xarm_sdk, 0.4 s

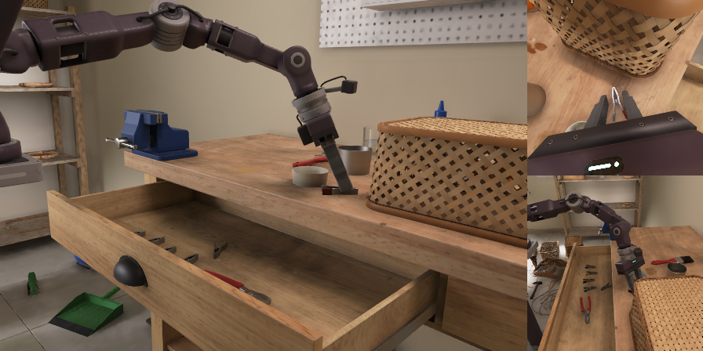R 682 -267 906, 27 -32 -91, -76 -65 0, 32. Camera -33 -751 1118, 69 69 -23, 71 -71 2
arm.set_servo_cartesian([682.2, -267.2, 905.7, 180.0, -24.9, -49.3])
arm.set_gripper_position(246)

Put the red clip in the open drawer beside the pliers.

arm.set_servo_cartesian([684.7, -270.0, 899.2, 180.1, -25.0, -49.2])
